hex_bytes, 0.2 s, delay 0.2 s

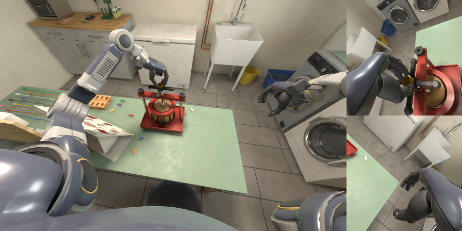R 357 337 285, 0 100 -1, -2 1 100, 51, tips 15 14 125, 23 80 126, 7 80 126, -10 40 66, -22 39 60. L -68 381 472, 0 100 0, -93 0 -36, 17, tips 20 -31 124, 24 -64 125, 5 -61 124, -10 -42 56, -22 -42 51. Base. Camera 1470, 0 81 58, 100 0 0

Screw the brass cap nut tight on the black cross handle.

8008008008008008007838008008008008008008008008008008008008008008008038007FF7FE8039B1FA37EE802801800800800800800800800800800800800800800800800
